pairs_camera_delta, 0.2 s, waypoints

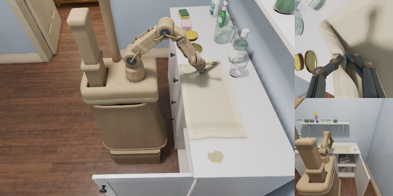R 332 -176 1193, 45 9 89, -4 100 -8, 3, tips 0 -8 121, 10 9 122, -10 8 122. Camera 1749, -4 -61 -79

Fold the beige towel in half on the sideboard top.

position x=+0 y=+14 z=-8 rotation rx=+0.0 ry=-0.6 rz=+0.8 grip=-3 thumb thumb_x=+0 thumb_y=+9 thumb_z=-4 index index_x=+0 index_y=-7 index_z=-2 middle middle_x=+0 middle_y=-5 middle_z=-3
